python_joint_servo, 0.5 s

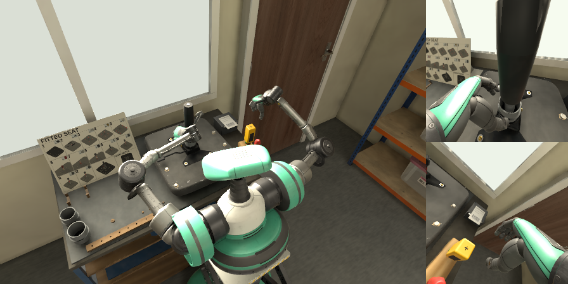R joints 72 80 -22 112 -110 96 -154, 498 -418 1051, 2 -14 -99, 99 -13 4, 55, tips 15 12 125, 21 82 126, 4 82 126, -13 83 122, -28 85 109. L joints 123 21 -99 99 59 -76 129, 609 -52 967, 30 -43 -85, -83 -56 -1, 63, tips 15 -7 124, 24 -86 125, 7 -85 126, -10 -42 57, -22 -40 53. Torso joints 151. Base. Camera -298 363 1914, 60 -38 -71, -52 -85 2
right.servo_j([1.253, 1.398, -0.377, 1.957, -1.914, 1.670, -2.682])
right.gripper.move(0.055)
right.move_thumb(0.015, 0.012, 0.125)
right.move_index(0.021, 0.082, 0.126)
right.move_middle(0.004, 0.082, 0.126)
right.move_ring(-0.013, 0.083, 0.122)
right.move_little(-0.028, 0.085, 0.109)
left.servo_j([2.144, 0.358, -1.725, 1.724, 1.037, -1.333, 2.252])
left.gripper.move(0.063)
left.move_thumb(0.015, -0.007, 0.124)
left.move_index(0.024, -0.086, 0.125)
left.move_middle(0.007, -0.085, 0.126)
left.move_ring(-0.010, -0.042, 0.057)
left.move_little(-0.022, -0.040, 0.053)
torso.move(0.151)
base.move(0.000, 0.000, 0.000)

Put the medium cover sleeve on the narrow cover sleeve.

right.servo_j([1.251, 1.398, -0.378, 1.958, -1.915, 1.668, -2.682])
right.gripper.move(0.056)
right.move_ring(-0.012, 0.083, 0.122)
left.servo_j([2.211, 0.754, -1.739, 2.030, 1.053, -1.313, 2.180])
left.gripper.move(0.080)
left.move_thumb(0.015, 0.001, 0.124)
left.move_index(0.024, -0.094, 0.125)
left.move_middle(0.007, -0.094, 0.126)
left.move_ring(-0.010, -0.041, 0.063)
left.move_little(-0.021, -0.039, 0.059)
